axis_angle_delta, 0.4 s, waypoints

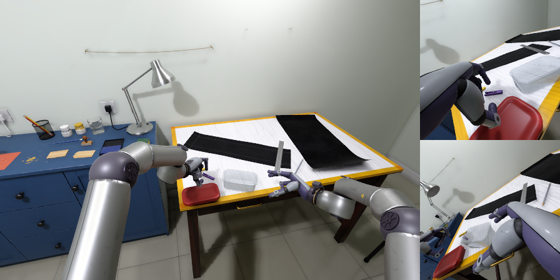R 696 -134 852, 4 94 -34, 100 -5 0, 106, tips 16 -12 136, 28 115 137, 5 116 138, -11 30 88. L 721 161 822, 24 -31 -92, -96 3 -26, 23, tips 17 -21 118, 26 -84 120, 6 -37 99, -11 -31 88. Camera 58 16 1464, 82 15 -55, 18 -98 0

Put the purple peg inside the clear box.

right position: 0.0 0.0 0.0; thumb: 0.0 -0.1 0.0; index: 0.0 0.0 0.0; middle: 0.0 -0.1 -0.1; ring: 0.0 0.0 0.0
left position: 2.2 -0.1 -1.8; rotation: 0.64 0.24 -0.73 15.7; gripper: 1.4; thumb: 0.0 -0.6 -0.5; index: 0.0 0.7 -0.6; middle: 0.0 0.1 0.0; ring: 0.0 -0.1 0.0
